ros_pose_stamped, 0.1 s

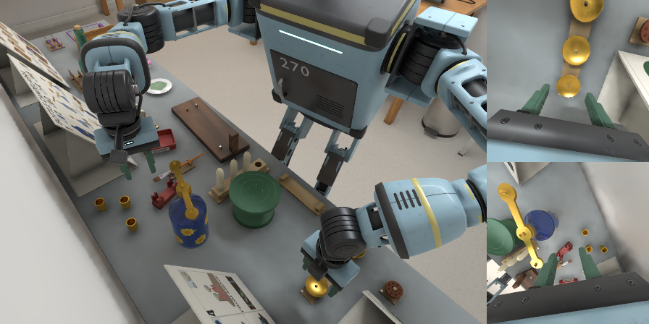R 603 -138 242, -2 1 -100, 87 -50 -2, 42. L 486 283 65, -1 0 -100, 24 97 0, 68. Base. Camera 831 309 776, -54 -40 -74, -61 79 2
right_pose: {position: {x: 0.6027, y: -0.1382, z: 0.2423}, orientation: {x: -0.865, y: -0.502, z: 0.007, w: 0.008}}
right_gripper: {position: 0.0416}
left_pose: {position: {x: 0.4864, y: 0.2827, z: 0.0651}, orientation: {x: -0.121, y: -0.993, z: 0.000, w: 0.006}}
left_gripper: {position: 0.0683}
base: {forward: 0.0000, left: 0.0000, turn_left: 0.000}

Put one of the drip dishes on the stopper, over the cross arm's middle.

right_pose: {position: {x: 0.6197, y: -0.1561, z: 0.1958}, orientation: {x: -0.865, y: -0.502, z: 0.005, w: 0.006}}
left_pose: {position: {x: 0.4865, y: 0.2828, z: 0.0632}, orientation: {x: -0.121, y: -0.993, z: 0.001, w: 0.006}}
base: {forward: 0.0000, left: -0.0001, turn_left: 0.000}
